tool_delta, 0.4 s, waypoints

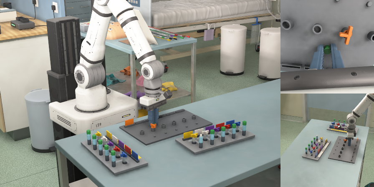R 33 722 1662, 0 100 -1, -69 -1 -72, 14. Base. Camera 1604, -1 34 94, 100 3 0

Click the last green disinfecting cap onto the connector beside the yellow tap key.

R520504444500500500486 B500500500
